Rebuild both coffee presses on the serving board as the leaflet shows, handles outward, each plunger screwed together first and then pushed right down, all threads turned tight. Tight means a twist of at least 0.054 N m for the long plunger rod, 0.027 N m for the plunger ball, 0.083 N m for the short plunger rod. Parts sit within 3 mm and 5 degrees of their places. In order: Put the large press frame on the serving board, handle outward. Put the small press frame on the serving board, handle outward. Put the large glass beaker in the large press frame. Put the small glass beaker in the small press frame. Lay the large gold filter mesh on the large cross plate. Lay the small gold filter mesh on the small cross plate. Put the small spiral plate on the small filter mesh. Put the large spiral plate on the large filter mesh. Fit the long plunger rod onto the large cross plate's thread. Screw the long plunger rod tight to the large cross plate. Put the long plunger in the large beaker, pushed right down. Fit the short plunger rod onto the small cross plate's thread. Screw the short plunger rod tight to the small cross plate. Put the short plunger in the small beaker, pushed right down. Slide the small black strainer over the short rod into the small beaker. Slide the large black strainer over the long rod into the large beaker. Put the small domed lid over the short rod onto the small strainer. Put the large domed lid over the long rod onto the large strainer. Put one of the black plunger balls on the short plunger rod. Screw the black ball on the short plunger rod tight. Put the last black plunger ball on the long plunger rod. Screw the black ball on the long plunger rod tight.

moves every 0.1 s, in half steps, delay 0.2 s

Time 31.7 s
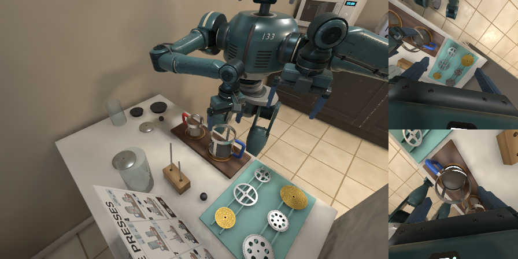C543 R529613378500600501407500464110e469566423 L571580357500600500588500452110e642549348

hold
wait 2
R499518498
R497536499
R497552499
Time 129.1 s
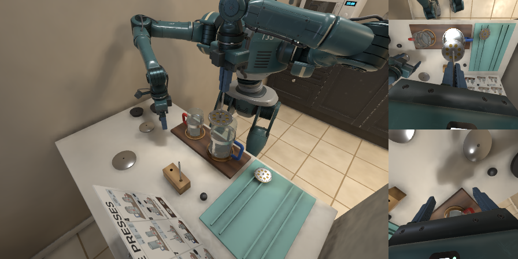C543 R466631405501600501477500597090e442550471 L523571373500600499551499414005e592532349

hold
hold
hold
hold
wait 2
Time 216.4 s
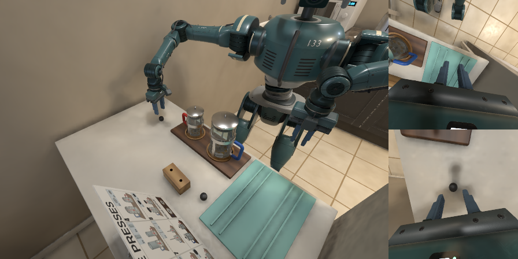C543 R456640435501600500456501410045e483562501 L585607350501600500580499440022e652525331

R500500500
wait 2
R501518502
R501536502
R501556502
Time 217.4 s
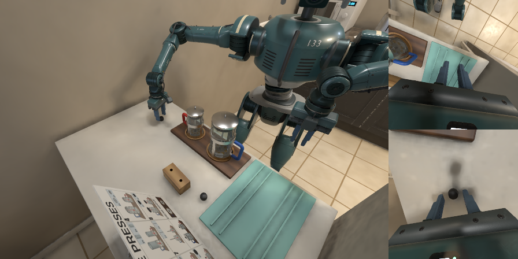C543 R456651435502600500456501410045e481563498 L585607350501600500580499440022e652525331

hold
hold
R500500500500500500474
hold
hold
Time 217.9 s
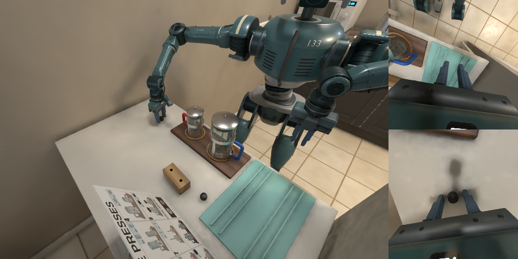C543 R456654435501600500456501410045e481564497 L585607350501600500580499440022e652525331

hold
hold
hold
R500500500500500500492
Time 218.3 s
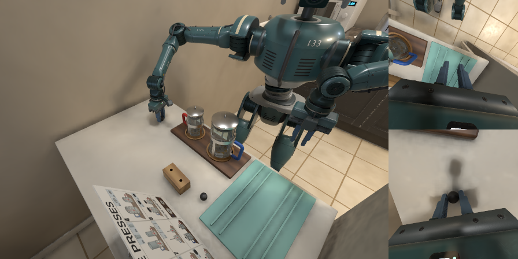C543 R456654435501600500456501410026e481564497 L585607350501600500580499440022e652525331

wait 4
R500482500
R502460499500496500500
R513430491500470500500
R530410480500442500500
R545404469501424502500
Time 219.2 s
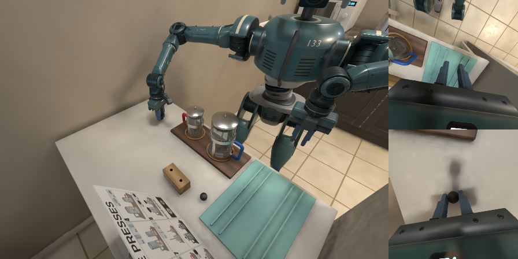C543 R456650435501600500457501410026e481563498 L585607350501600500580499440022e652525331

R555414462500414500500
R559424457502410499500
R561432456502410499500
R561438456500410500500
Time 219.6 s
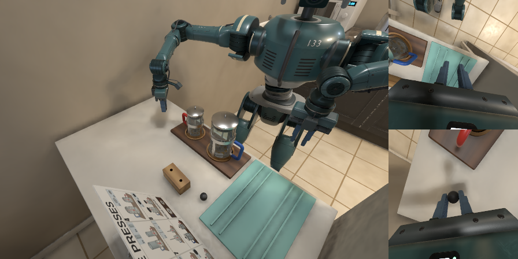C543 R465631429500600500507500400026e483561501 L586607350501600500580499440022e652525331

R562440458499410498500
R565444456502410499500e482484458 Le500500500
R568446453502410499500
R570446449500410500500
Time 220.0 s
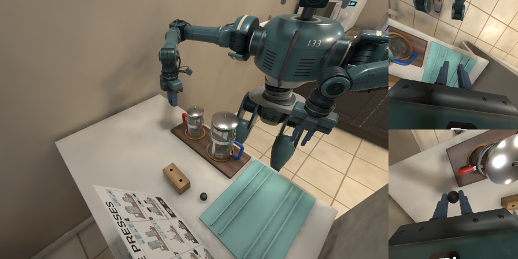C543 R478617420500600500567500426026e480560496 L586607350501600500580499440022e652525331

R576448446500412500500
R574460447500424500500
R568476453502438499500
R543494470501462497500e494488455
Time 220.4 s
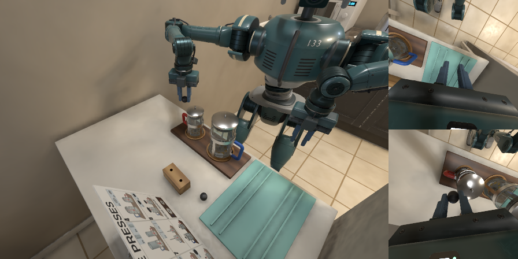C543 R493606410500600501599501483026e476556483 L585607350501600500580499440022e652525331

R518506488499482498500
R504508498
R500504500500498500500
hold
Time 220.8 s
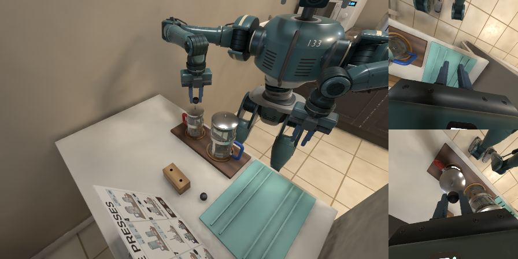C543 R502603403500600501599500515026e474554472 L586607349501600500580499440022e652525331

hold
hold
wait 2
R498516513
R495530525499500498500
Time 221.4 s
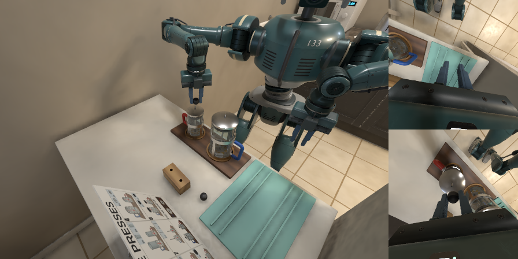C543 R502604403500600501599500516026e474554472 L585607350501600500580499440022e652525331

R497530520
R498522508
R500518500
R500516500
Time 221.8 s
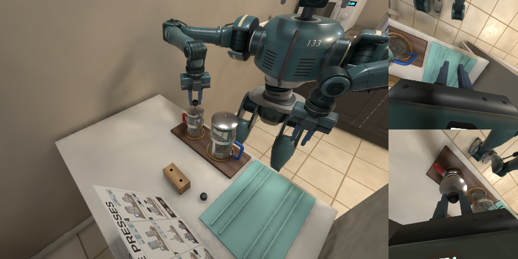C543 R502609407501600500599499516026e475556477 L585607350501600500580499440022e652525331

R500510500
hold
hold
R500506500500550500500
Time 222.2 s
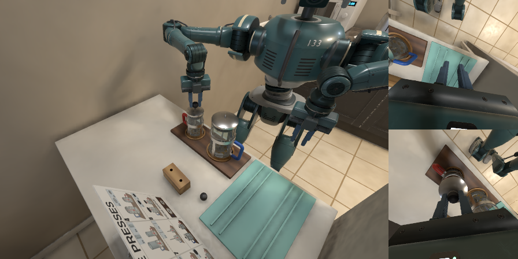C543 R502611407501600500599499516026e475557477 L586607350500600500580500440022e652525331

R500508500500600500500
R500508500502620499500e500494500
R500508500502622499500
R500508500502624499500
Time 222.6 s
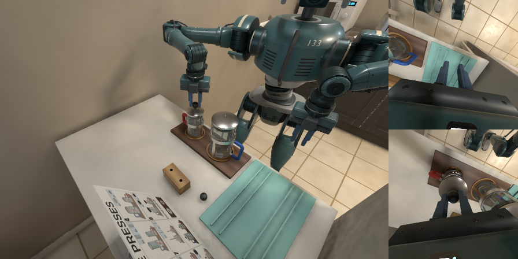C543 R502611407500600500596500471026e475557477 L586607350500600500580499440022e652525331

R500508500500624500500
R502508499499622498500
R502508499499622498500
R500508500499624498500e502498499
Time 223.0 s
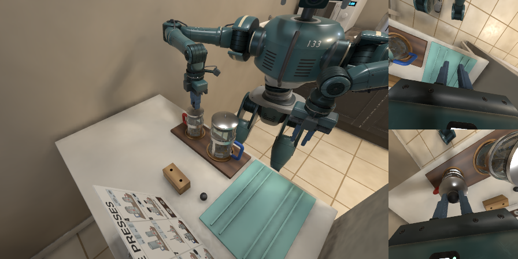C543 R502611406500600501537501407026e475557476 L586607350500600500580499440022e652525331

R500506500500624500500e500496500
R499506498500624500500
R499508498500622500500
R499506498499622498500e501498502
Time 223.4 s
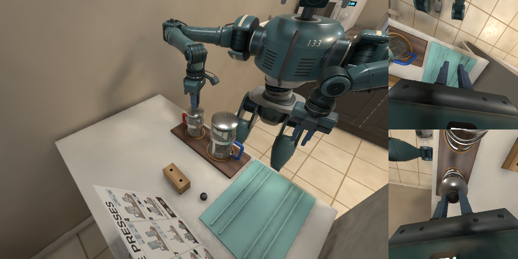C543 R502611406500600501451501413026e475556476 L586607350500600500580500440022e652525331

R499506498499622498500
R499506498500624500500
R500506500500624500500
R500506500500624500500e500500500
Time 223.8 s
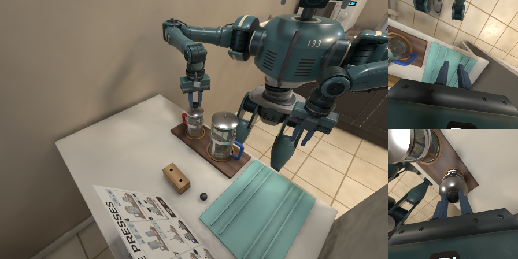C543 R502611406501600500402501483026e475556477 L586607350501600500580499440022e652525331

R498506501500624500500
R498506501502622499500
R498506501502622499500e500496500
R498506501500624500500
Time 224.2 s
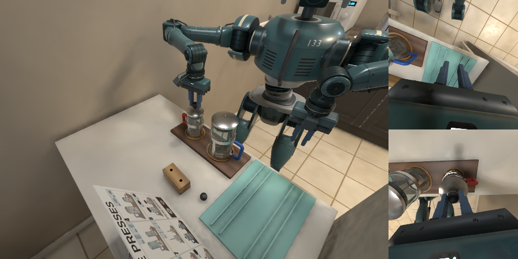C543 R502611406500600500425500566026e475556477 L586607350500600500580500440022e652525331

R500506500500624500500
R498506501500622500500
R498506501500622500500e500500500
R499506503500624500500
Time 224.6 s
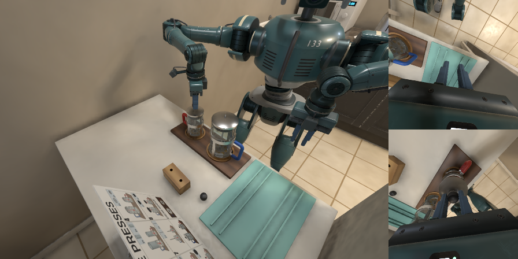C543 R502611406500600501504499600026e475556476 L586607350500600500580499440022e652525331

R501506502500608500511
R500506500500524500500
R500504500499434498500e502498499
R499496498499388498500
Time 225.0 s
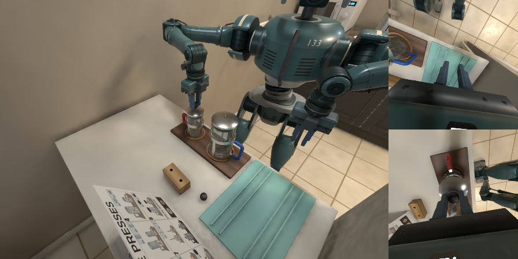C543 R502611407500600501572499569031e475556477 L586607350500600500580500440022e652524331

R500494500500378500500
R500498500500376500500
R500500500500378500500e500498500
R500500500498378501500
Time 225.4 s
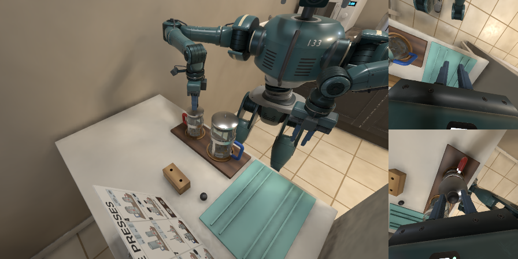C543 R502611406501600501501499600037e475556477 L586607350501600500580499440022e652524331

R502500499498376501500
R500500500500378500500
R500500500500378500500e501498497
R500500500500378500500
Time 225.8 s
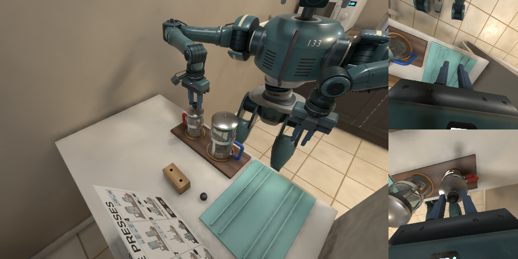C543 R502611406501600500423500563037e475556477 L586607350501600500580499440022e652525331

R500500500500378500500
R500500500500378500500
R500500500500376500500e500500500
R500500500500376500500
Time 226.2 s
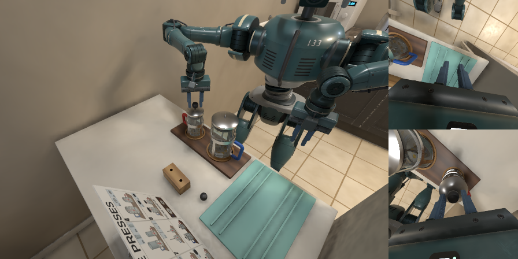C543 R502611406501600501402501480037e475556476 L586607350500600500580499440022e652524331

R500500500500378500500
R500500500500378500500e500500500
R500500500500376500500
R500500500500378500500
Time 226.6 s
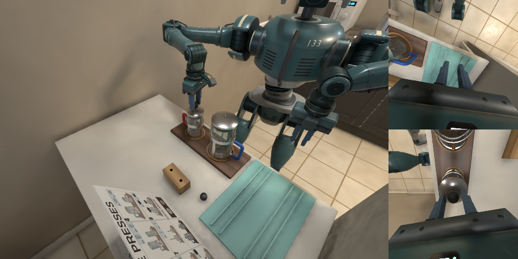C543 R502611406501600501455501411037e475557476 L586607350501600500580499440022e652525331

R500502500500378500493e501496502
R500500500500378500500
R500498500500384500500
R500500500500426500500
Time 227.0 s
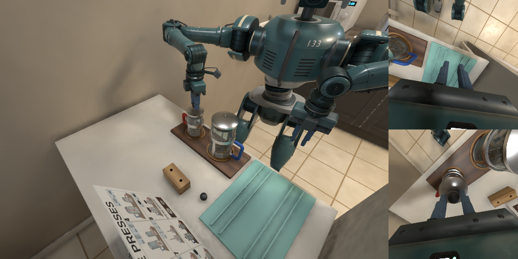C543 R502611406500600501542500409030e475557476 L586607350501600500580499440022e652525331

hold
R500500500500496500500
R500500500
hold
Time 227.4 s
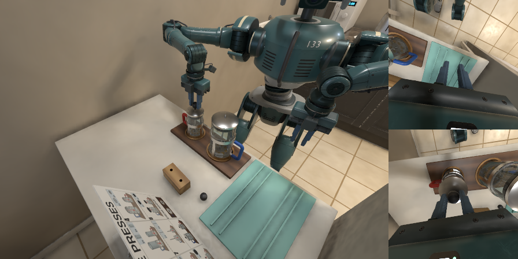C543 R502611406500600500577500436030e475557477 L585607350501600500580499440022e653525331

R500502500500510500488
R500502500500550500500
R500504500500594500500
R500504500500618500500e500494500
R500504500499622498500
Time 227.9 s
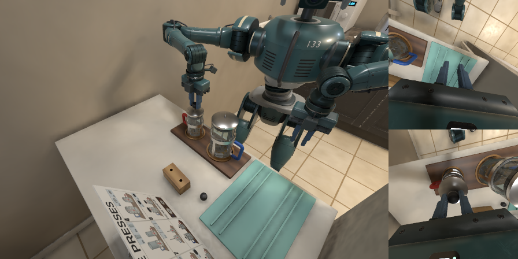C543 R502611406500600500566500425026e475557477 L586607350501600500580499440022e653525331

R500504500499622498500
R500504500500624500500
R500504500500624500500
R500504500500622500500
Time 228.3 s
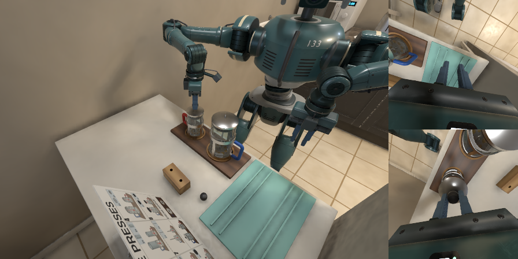C543 R502611406501600500486500401026e475557477 L586607350500600500580500440022e652525331

R498504501500622500500e500498500
R500504500500624500500
R500504500500624500500
R501504502500622500500e501496502
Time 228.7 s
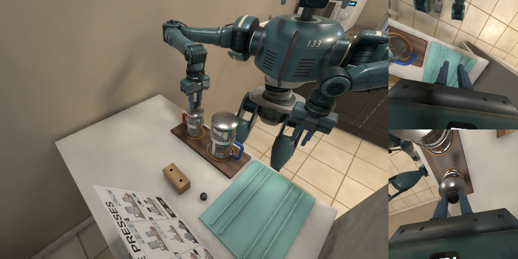C543 R502611406501600501414501450026e475557476 L586607350500600500580499440022e652524331

R498504501500622500500
R500504500500622500500
R500504500500622500500
R501504502500622500500
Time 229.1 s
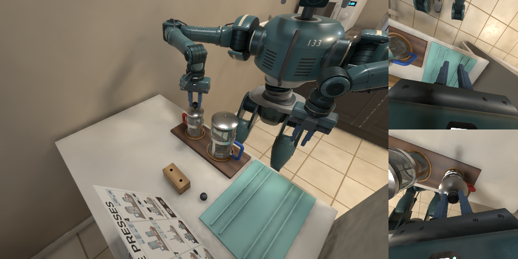C543 R502611406500600500407500536026e475556477 L586607350501600500580499440022e652525331

R501504502500622500500e501494502
R500504500502622499500
R500504500501622497500
R500504500500624500500
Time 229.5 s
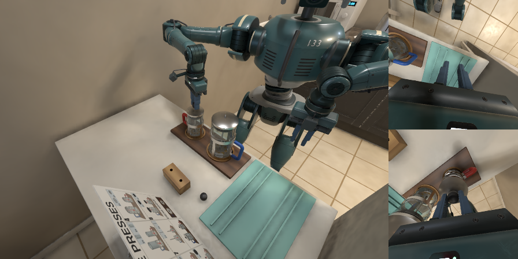C543 R502611406500600500470500596026e475556477 L586607350501600500580499440022e652525331

R501504502500624500500
R500504500500606500511e500496500
R500504500500522500500
R500500500500432500500
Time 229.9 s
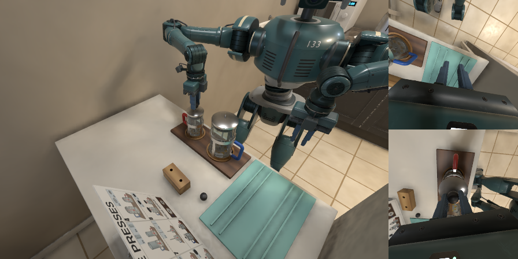C543 R502611406500600500557499582026e475556477 L586607350500600500580499440022e653525331

R500496500500386500500
R500496500500378500500
R500498500500378500500e501496497
R500500500500378500500
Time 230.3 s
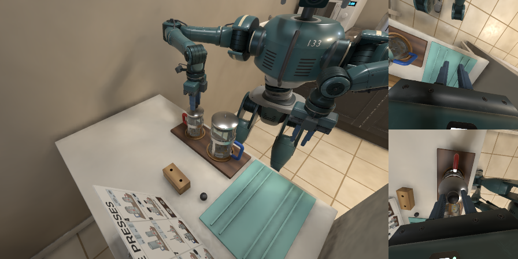C543 R502611406501600500534499594037e475556477 L585607350500600500580499440022e652525331

R500500500500378500500
R500500500500376500500
R500498500500376500500
R500500500500378500500e500498500
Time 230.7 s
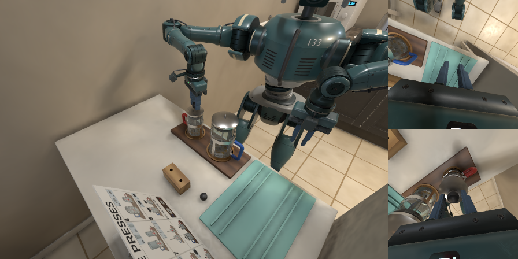C543 R502611406501600501448500586037e475556476 L585607350500600500580499440022e652524331

R500500500500378500500
R500500500500378500500
R500502500500378500500
R500500500500378500500e501496502
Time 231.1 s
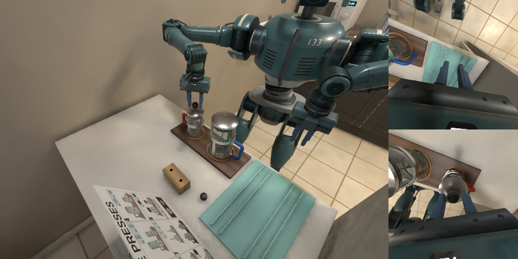C543 R502611406501600501401501512037e474556476 L585607350500600500580499440022e652524331

R500500500500378500500
R500498500499376498500
R500500500499376498500
R498500501500378500500
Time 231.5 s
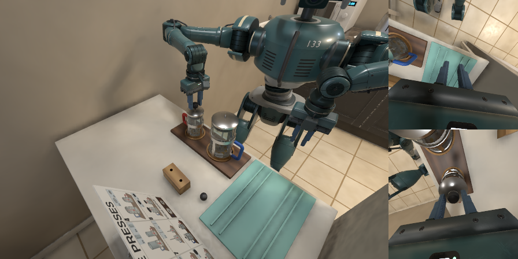C543 R502611406500600501428501431037e475556476 L586607350501600500580499440022e652525331

R500500500500378500500e500494500
R500500500500378500500
R500500500500376500500
R500502500500376500500
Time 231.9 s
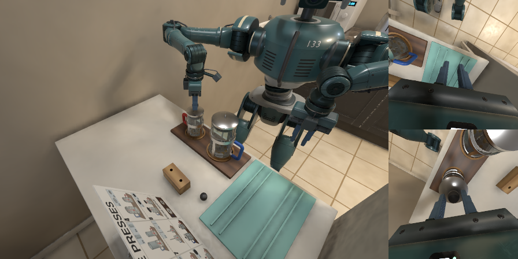C543 R502611407501600501510501400037e475557477 L585607350501600500580499440022e652525331

R500500500500378500500
R500500500500378500493
R500500500500378500500e500496500
R500500500500386500500
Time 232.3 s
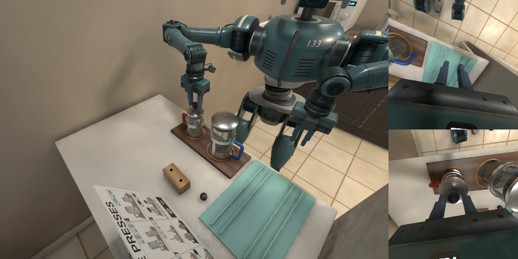C543 R502611406501600501584500446037e475557477 L585607350501600500580499440022e652525331

R500500500500426500500
hold
hold
hold
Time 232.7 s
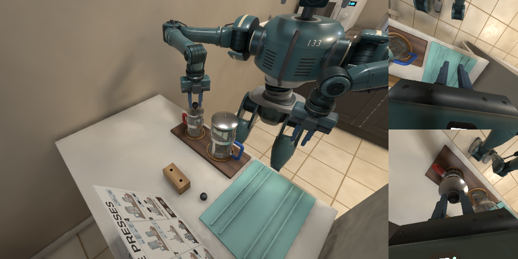C543 R502611406501600501598499518030e475557477 L585607350500600500580499440022e652525331

R500502500500550500488
R500502500500600500500
R500504500500622500500
R500504500500622500500e501494502
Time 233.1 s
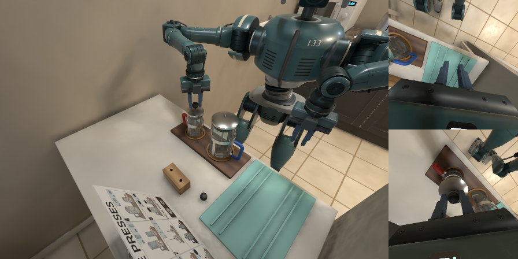C543 R502611406501600501600499507029e475557476 L586607350501600500580499440022e652525331

R500504500500622500500
R500504500500622500500
R500504500500622500500
R498504501500622500500
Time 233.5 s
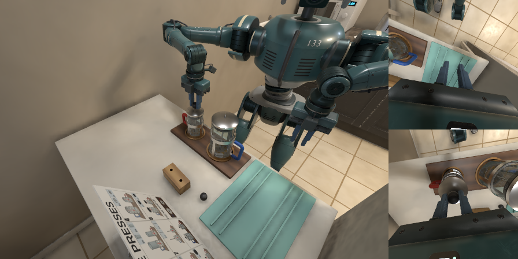C543 R502611406501600500568500427026e475557477 L586607350501600500580499440022e652525331

R498504501500622500500e501494502
R498504501500624500500
R500504500502624499500
R500504500502622499500
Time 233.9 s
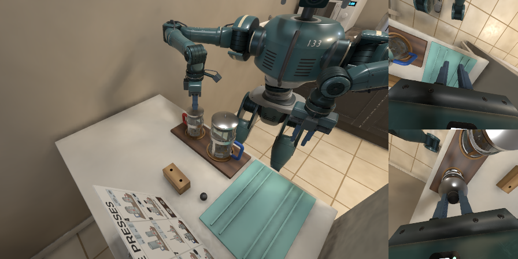C543 R502611406501600500486500401026e475557477 L586607350500600500580499440022e652525331

R501504502500622500500
R501504502500622500500
R501504502502622499500e500492500
R500504500502624499500
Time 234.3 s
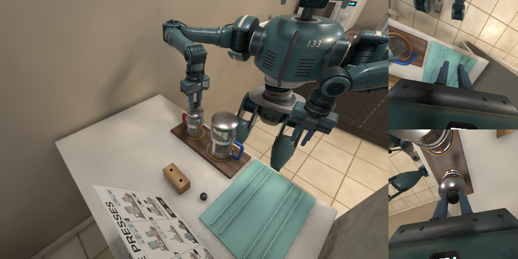C543 R502611406500600500413500450026e475557477 L586607350500600500580499440022e652525331

R500504500500624500500
R501504502500622500500
R501504502499622498500
R500504500499622498500
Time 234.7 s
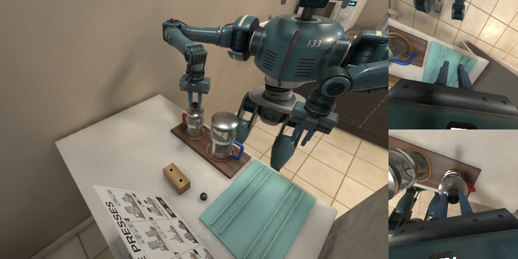C543 R502611406500600501407500537026e475556476 L586607350500600500580500440022e652525331

R500504500500624500500e500496500
R500504500500622500500
R500504500499622498500
R500504500499622498500
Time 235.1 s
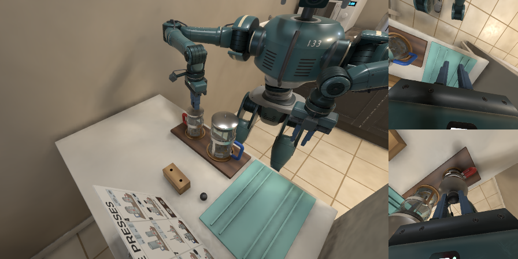C543 R502611406500600500471500596026e475556477 L586607350500600500580499440022e652525331

R500504500500622500500e500496500
R500504500500608500511
R500502500500524500500
R500500500500434500500
